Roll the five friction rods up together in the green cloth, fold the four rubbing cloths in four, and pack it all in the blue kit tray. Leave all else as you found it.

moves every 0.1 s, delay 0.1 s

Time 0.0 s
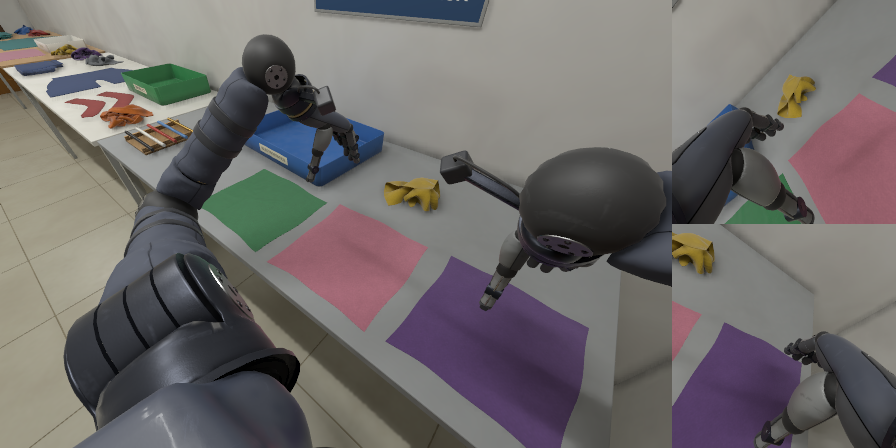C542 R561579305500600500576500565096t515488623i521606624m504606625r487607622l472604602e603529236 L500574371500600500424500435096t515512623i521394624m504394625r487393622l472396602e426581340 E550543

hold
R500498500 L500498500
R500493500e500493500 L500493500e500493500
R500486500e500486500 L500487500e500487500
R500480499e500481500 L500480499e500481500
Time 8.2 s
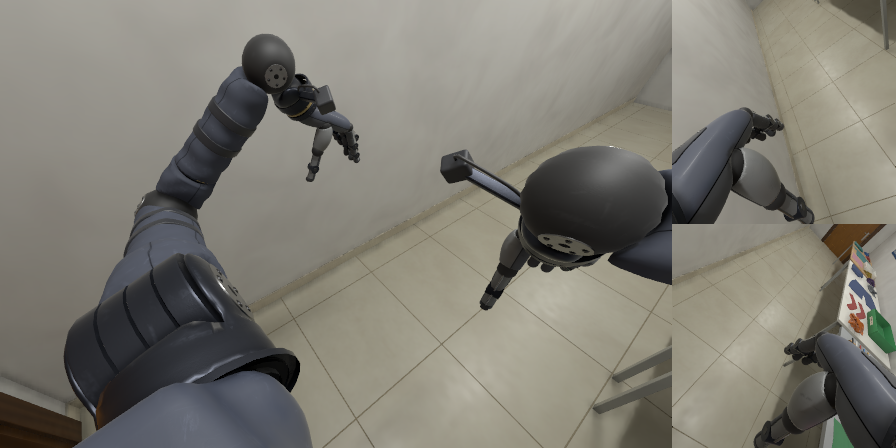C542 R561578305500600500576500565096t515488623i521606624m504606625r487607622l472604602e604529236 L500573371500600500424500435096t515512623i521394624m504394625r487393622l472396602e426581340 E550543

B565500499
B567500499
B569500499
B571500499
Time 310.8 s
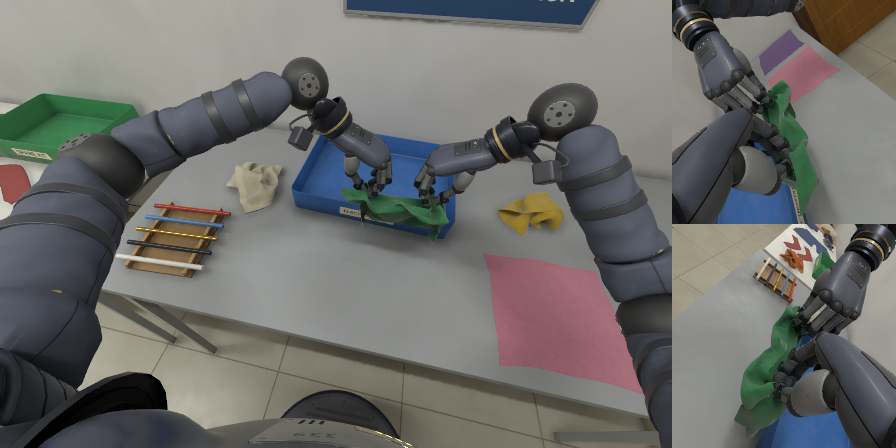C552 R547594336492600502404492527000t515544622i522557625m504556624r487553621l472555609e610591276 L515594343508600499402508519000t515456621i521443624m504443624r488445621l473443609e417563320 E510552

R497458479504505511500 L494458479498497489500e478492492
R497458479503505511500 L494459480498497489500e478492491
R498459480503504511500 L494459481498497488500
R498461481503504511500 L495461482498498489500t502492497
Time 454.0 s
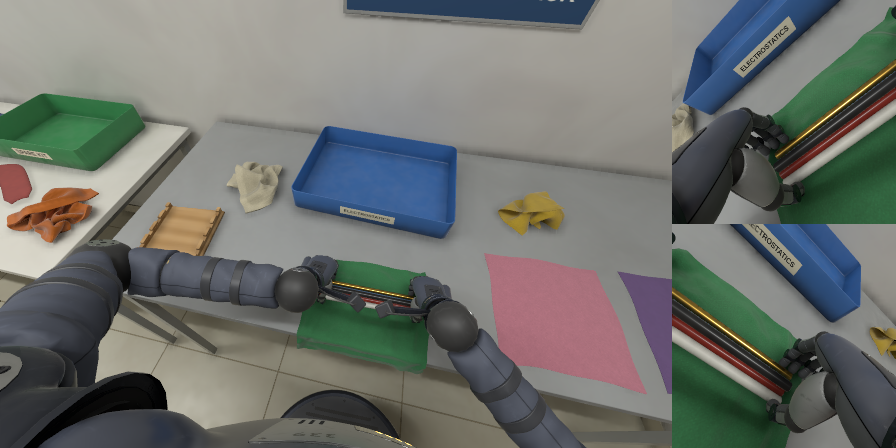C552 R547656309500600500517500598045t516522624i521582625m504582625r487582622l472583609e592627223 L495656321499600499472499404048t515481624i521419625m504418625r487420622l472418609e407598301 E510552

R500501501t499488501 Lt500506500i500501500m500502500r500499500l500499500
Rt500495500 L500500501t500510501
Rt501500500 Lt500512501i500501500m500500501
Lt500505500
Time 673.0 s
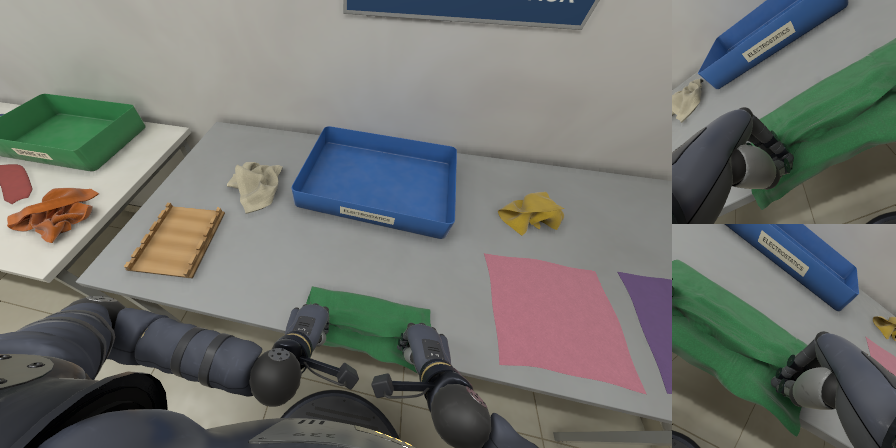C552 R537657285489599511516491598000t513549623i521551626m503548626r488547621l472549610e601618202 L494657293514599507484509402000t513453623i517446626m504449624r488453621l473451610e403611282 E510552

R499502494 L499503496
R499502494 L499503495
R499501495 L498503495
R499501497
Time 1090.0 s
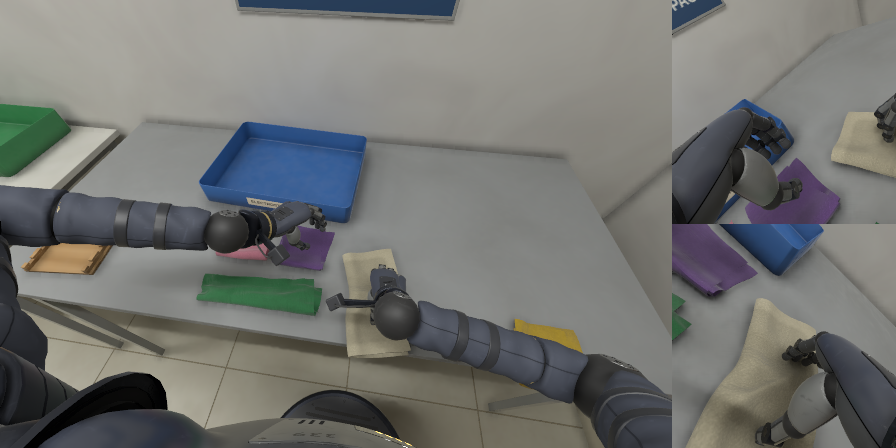C552 R524657314499600502514498599091t516493624i520596627m505603625r487605622l472603603e598614262 L487631341532594514444531423039t515480624i521426625m504426625r487425622l472423609e386562299 E510552

hold
hold
hold
Rm498502500
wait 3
Rm499502500
hold
hold
Rm499502500
Ri501496501m499503500
hold
hold
Ri501497501
Ri501497500
hold
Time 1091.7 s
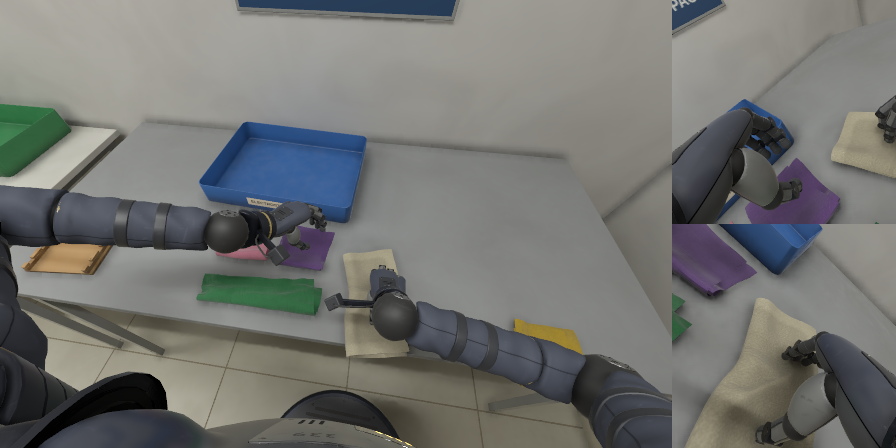C552 R524657314499600502514498599091t516494624i521596627m504604626r487605622l472603603e598614262 L487631341532594514444531423039t515480624i521426625m504426625r487425622l472423609e385562299 E510552

Ri501498500m499502499
hold
Ri500498501
Ri500497501
hold
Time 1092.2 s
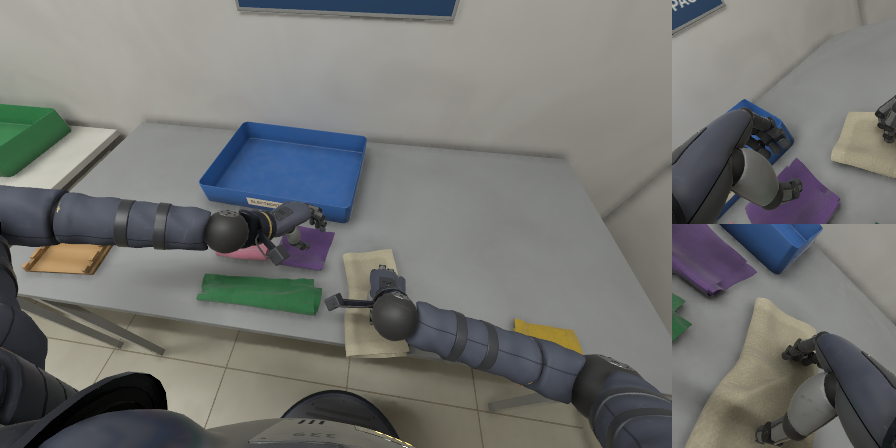C552 R524657314499600502514498599091t516494624i521596627m504605625r487605622l472603603e598614262 L487631341532594514444531423039t515480624i521426625m504426625r487425622l472423609e385562299 E510552

hold
Ri500498500m499502500
hold
Ri500499500
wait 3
R501504500499501500500i500498501
Rm499501501
R501504499499500499500
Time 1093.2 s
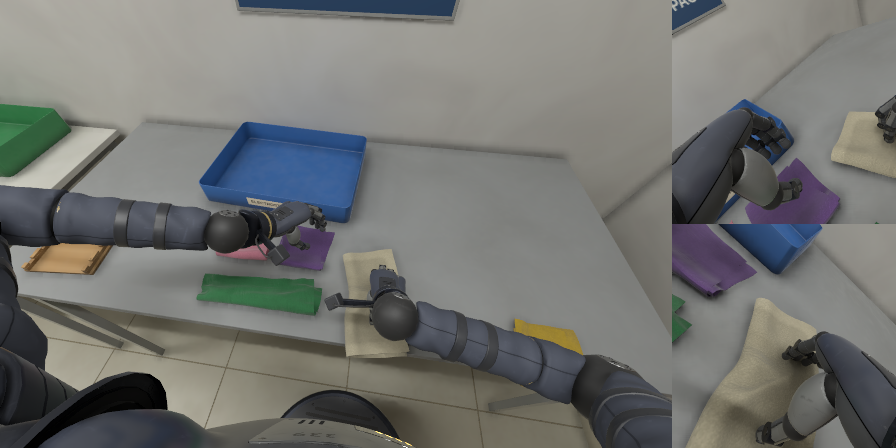C552 R523657314499600502514498599092t515494624i521596627m504605625r487605622l472603603e598614262 L487631341532594514444531423039t515480624i521426625m504426625r487425622l472423609e385562299 E510552

Ri501498500
Ri501499500m500501500
Ri501500500
R501503499i501501500
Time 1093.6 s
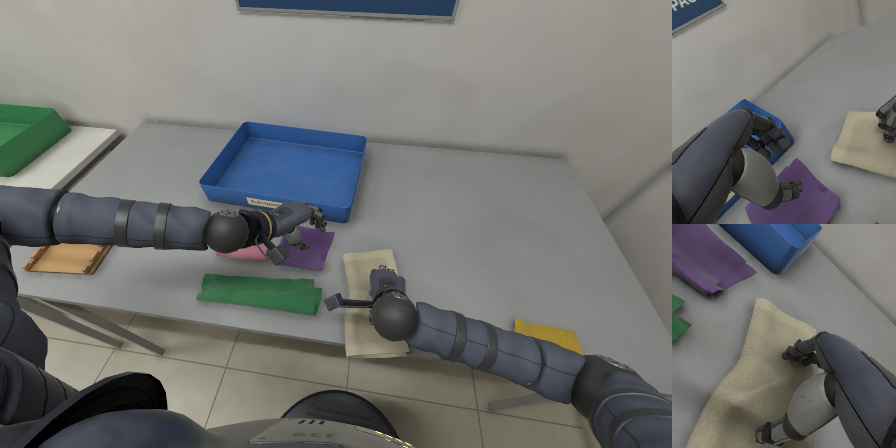C552 R524657314499600502514498599092t516494624i521597627m504605626r487605622l472603603e597614262 L487631341532594514444531423039t515480624i521426625m504426625r487425622l472423609e385562299 E510552

Rm500500499
R501503499499502500500
R502503497499504500500t501499499i500501499
R502503495499505499500m499500500
R502503494499506499500t502499499
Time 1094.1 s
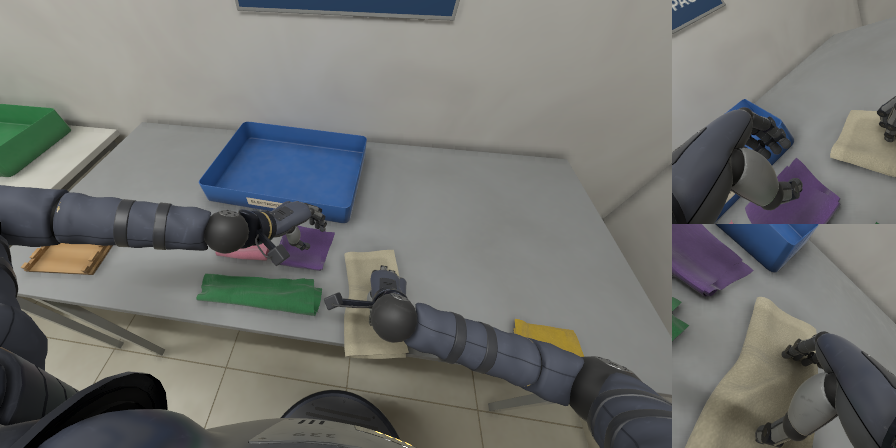C552 R524657313499600502519498598093t516494623i522599626m504605625r487605622l472603603e597615261 L487631341532594514444531423039t515480624i521426625m504426625r487425622l472423609e385562299 E510552

R501502494499507499500t502500500m499499500
R502503494499507499500i499498501
R502503494499507500500i499497501m500499501
R502503494499507500500i499496501m500499501
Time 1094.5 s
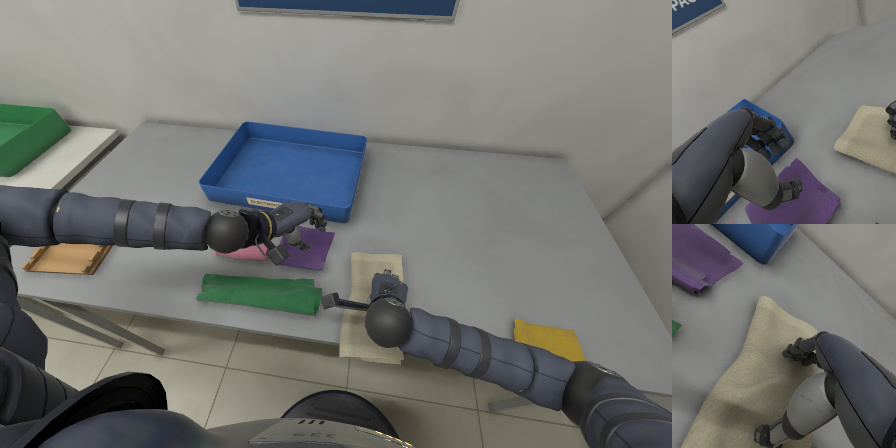C552 R524657311499600502529498596093t517494623i521599626m504605625r487605622l472603603e594617259 L487631341532594514444531423039t515480624i521426625m504426625r487425622l472423609e386562299 E510552

R502503494499506499500i499496501m500498501
R502504495498505499500
R502504496498503499500i500496500
Ri500496500
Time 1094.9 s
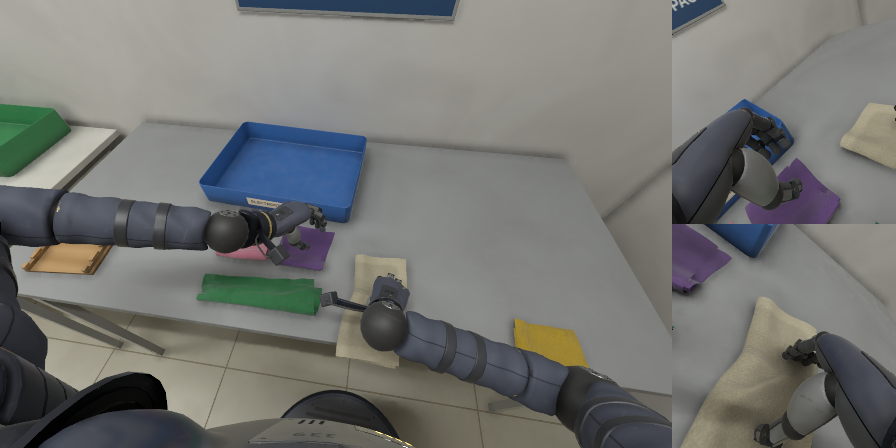C552 R525657309500600502536498593091t518494623i520597626m504605625r487605622l472603603e593619258 L487631341532594514444531423039t515480624i521426625m504426625r487425622l472423609e386562299 E510552

R501504498t500499500
R501504498499500500500i500496501
Ri500495502m500499500
Rt499500500
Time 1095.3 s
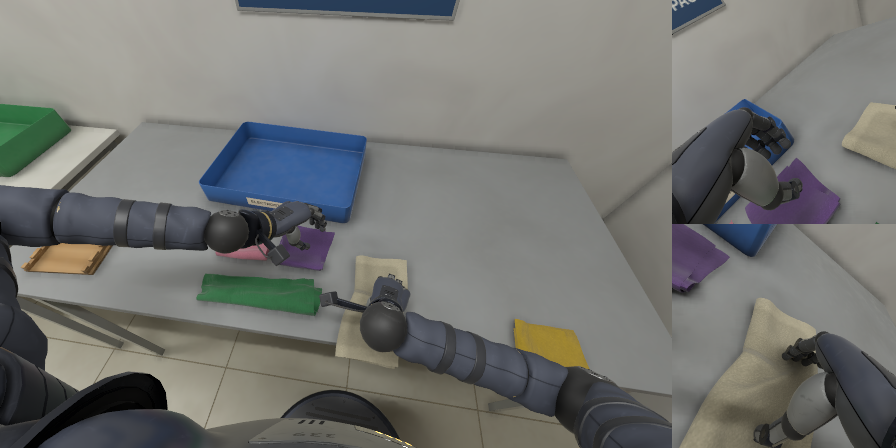C552 R525657309500600503536498593091t518494623i521596627m504604625r487605622l472603603e593619258 L487631341532594514444531423039t515480624i521426625m504426625r487425622l472423609e385562299 E510552

Ri500496501
hold
Rt499500500i500498500
Ri500499500
Ri500499500
Ri500499500
Rt498500500i500499500
Ri500499500
Rm499500500
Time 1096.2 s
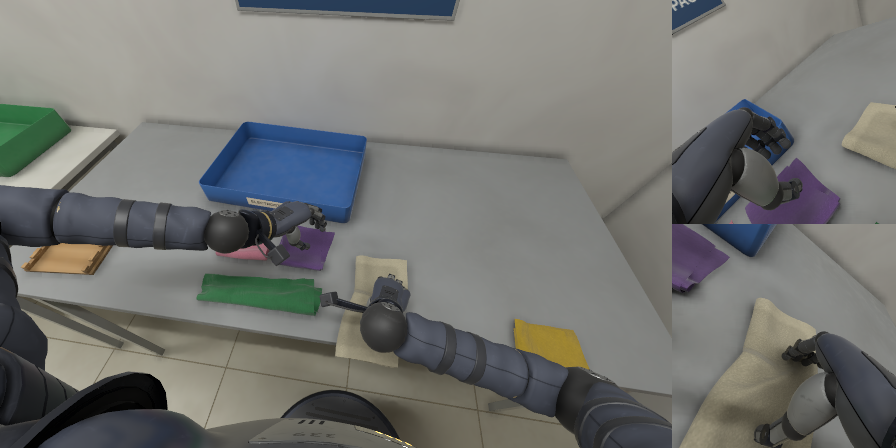C552 R525657309500600503536498593091t517494623i521596626m504604625r487605622l472603603e593619258 L487631341532594514444531423039t515480624i521426625m504426625r487425622l472423609e386562299 E510552

Rm499500500
Rm500499500
Rm501500500
Ri500498500
Ri500497501
hold
Rm499500500
hold
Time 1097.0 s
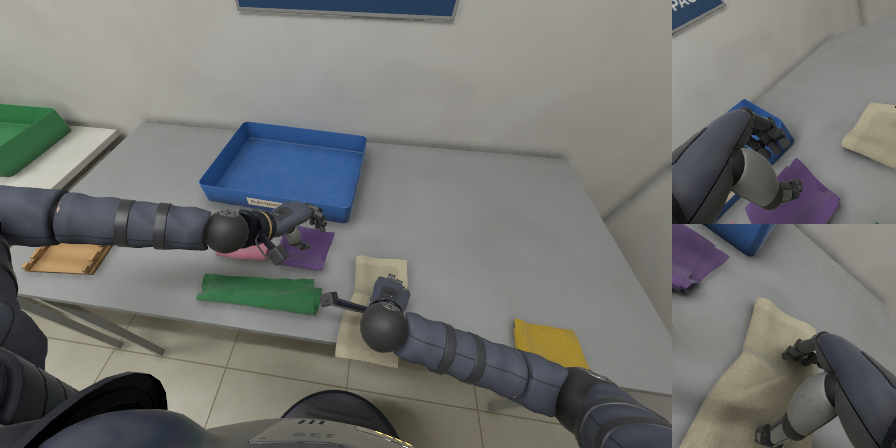C552 R525657309500600503536498593091t516494623i520596627m504604625r487605622l472603603e593619258 L487631341532594514444531423039t515480624i521426625m504426625r487425622l472423609e386562299 E510552

hold
R501504499
Ri500498500
Rm500500501
Ri501499500
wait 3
Ri500498500
hold
Rm500500499
Ri500497501
Ri500496501
hold
Ri500496501
hold
Ri500496501m500501501
L500500499
R500502499 L497502491502500499500
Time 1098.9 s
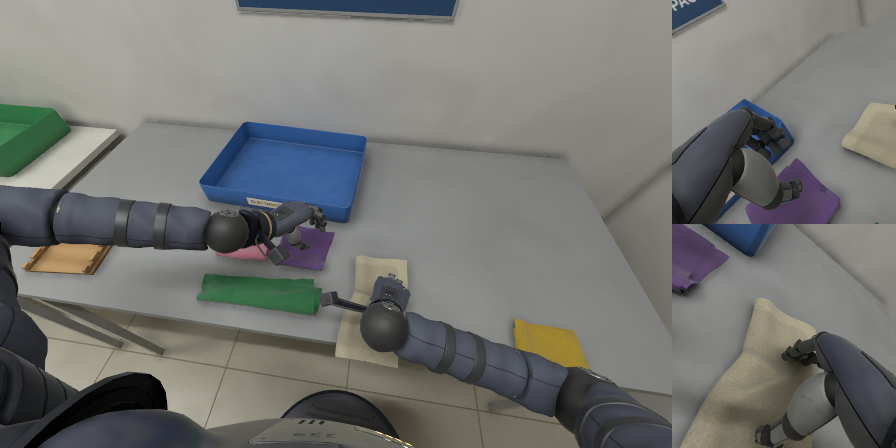C552 R525657309500600502536498593091t516493623i521595627m504604625r487605622l472603603e592619258 L487631341532594514444531423039t515480624i521426625m504426625r487425622l472423609e385562299 E510552

R500501498t499503501i500496501m500499500r500499500l500499501 L493504480504501499500t500501500i500499500m500499500r500499500l500499500
R501499498t499502501i500497500m499500500r501500500l500499500 L490506470505501498500
R501497498499498499500t500502501m499499500r500499500 L489506465506501498500e485511476
R501496499t500501500i501500500m499500500r500500499l500501500 L488506462507502498500e485510473
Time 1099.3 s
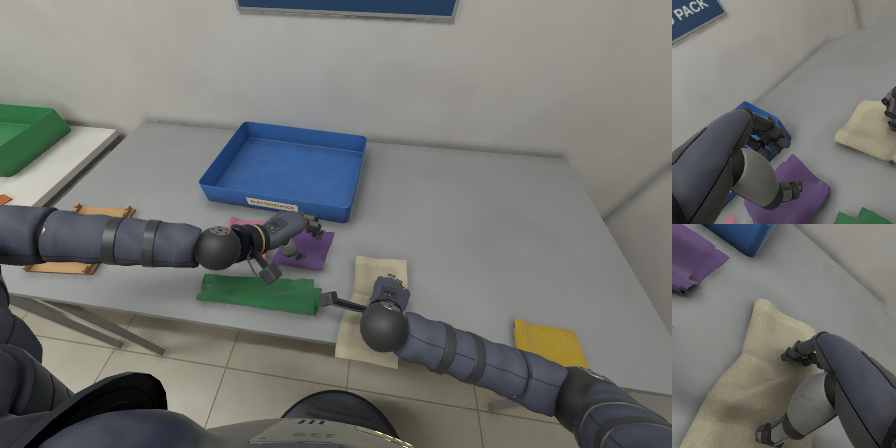C552 R525656309500600502536498593088t516495624i521593627m504604626r488604622l472602603e593619258 L484633332534592519444537426041t514481624i521425625m504425625r487425622l472423609e380567290 E510552

R501496499499499500500t499497500i500504500l500499501 L489507462507502498500t501501500i500499500r500499500l500499500e484508473
R501495499499499500500t499495500i500508499m501500500 L489508461507502498500e488507475
R501494499i500508498l500500501 L489507461508502497500t500501500m500499500e490505477
R501494499500499500500 L490508462509502497500
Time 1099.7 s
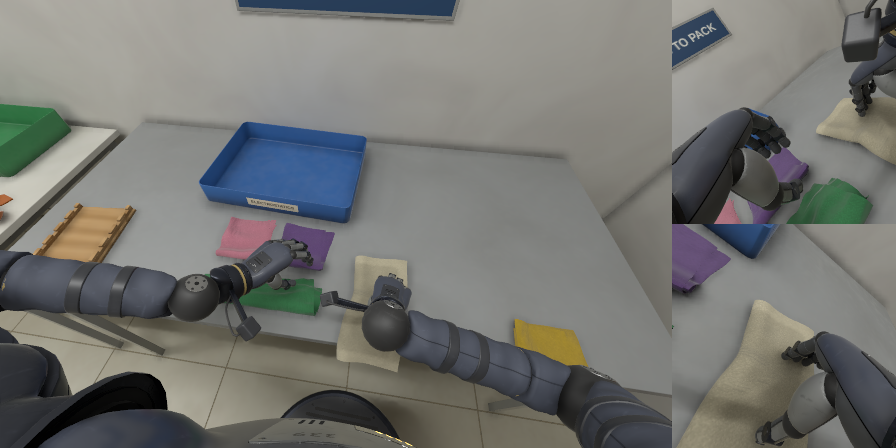C552 R525654308500600501534499594095t515491624i521599626m504603626r487604621l472601604e593618259 L479636315538588528443546432042t515482624i521425625m504425625r487424622l472422609e374570279 E510552

R501493498500498500500t500501500i500502499m500499499r500499501 L491509463510502497500t500501500i500499500m500499500r500499500l500499500
R501492497501497500500m500499500 L492510465511503496500t500501500m500499500
R502491496502495500500t500502501i500500499m500497500r500497500l500499500 L493511469512504496500
R504492494506492500500t500506501m500498500 L497510478510504496500
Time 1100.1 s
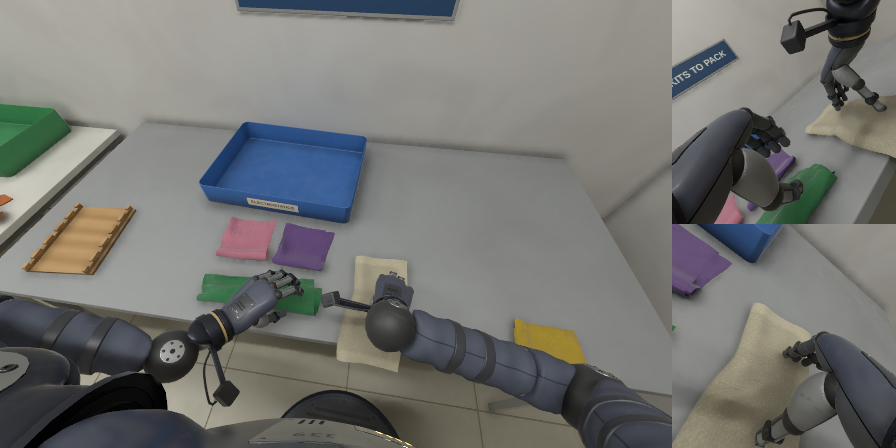C552 R526651307500600502531498595093t515492624i521598626m504602625r487603622l472601604e595617259 L475640300543581540444559442044t515483624i521424625m504423625r487423622l472421609e372574272 E510552

R505493491510488501500t500504500m500497500r500498500l500499501 L501509486506503495500t500501500i500499500r500499500l500499500
R507493488511486501500t500502500i500502499m500497500r500498500 L504508489504503495500
R509492485511486500500t500501500i500503499m500496500r500496500l499500500e531484484 L506507491504503495500
R510493483511486500500i500503498e532481482 L507508492504502496500
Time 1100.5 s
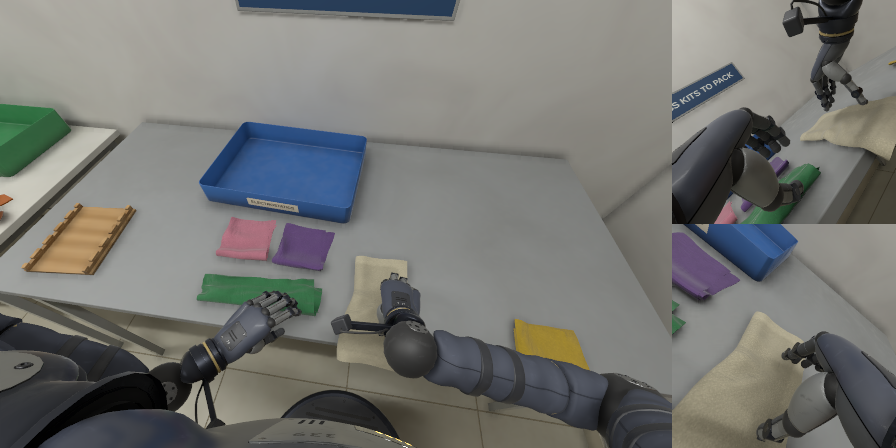C552 R528647303498599516513484598086t515496624i521595627m504599625r487600622l472598605e607612253 L476643294551573545446568451045t515483624i521423625m504423625r487422622l472420609e374579272 E510552

R511493482511486501500t500504500i500500498m500496500r500496500l500498501 L508508492504502496500t500501500m500499500
R511494480511486501500t500502500i500507498m500499500 L509507492504503495500
R511494480511486500500t500507501i500503499m500498500r500498500l500498501 L510507493504503495500
R510495480511486500500t500503500i500498499m500497500r500497500l500497501 L510508493504502496500
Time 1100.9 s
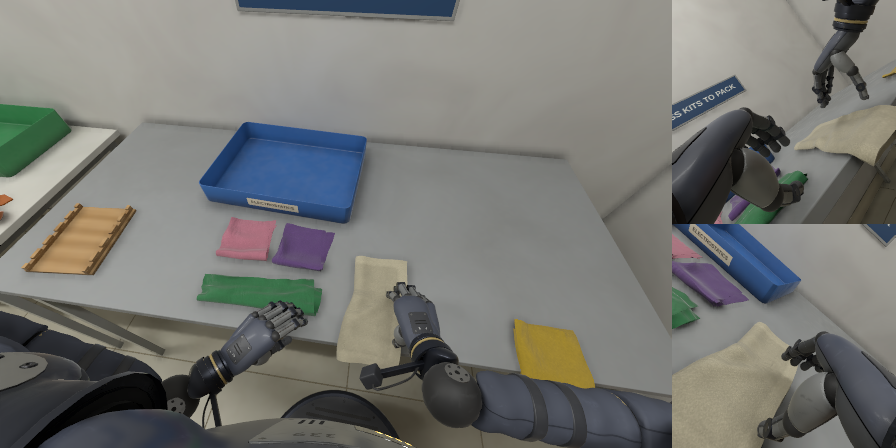C552 R533644296493595532493468594083t515499625i521599626m504595625r487595621l472596606e620603242 L480646290558566548449575457046t515484624i521423625m504422625r487422622l472420609e378586274 E510552

R508496481511486501500i500492500m500495500r500495500l500496501 L510508493504502496500i500499500r500499500l501499500
R506497482511486501500t500501499i500492499 L510508493503503495500
R505499483512486501500t500502499i500497499m500496500r500496500l500497501 L510508493503503495500l500499500
R503502484513488504500t500503500i500496500 L509509493504502495500e513516506
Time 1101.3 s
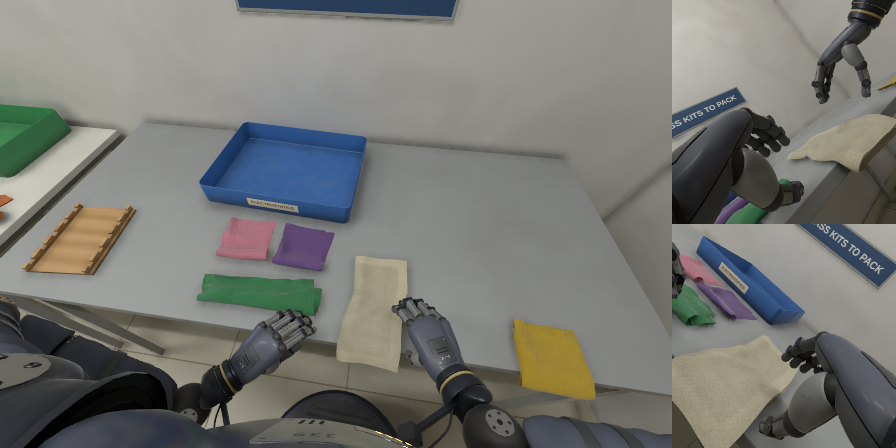C552 R536642288484588545474452584072t515503625i521591625m504590625r488590621l472592608e629593231 L485649287564559549453580463047t515484624i521422625m504422625r487421622l473419609e382593275 E510552

R501504486513490506500t500504500m500498500r500497500l500497501 L509510493504502495500t500501500m500499500
R500508487513491507500i500496500m500497500 L509510493503502496500
R500512487514491508500t500505500m500499500r500496500l500497501 L509510493503502496500
R500516487514491509500t500503500i500497500m500497500e497505500 L509511493503502495500
